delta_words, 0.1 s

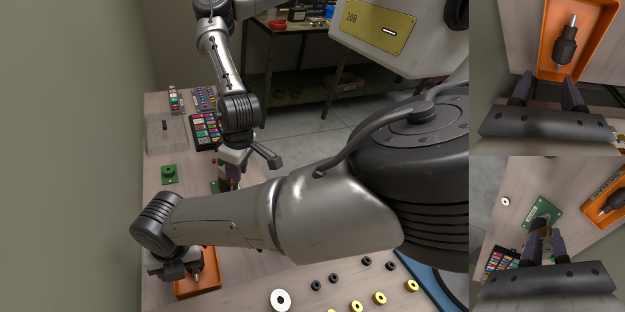R 16 427 394, 0 100 0, -47 0 -88, 21. L -101 489 182, 0 100 0, 97 0 23, 50. Base. Camera 591, 2 69 73, 100 -3 0

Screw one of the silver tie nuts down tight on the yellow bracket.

R cw 2 close 21 L away 1 B500500500
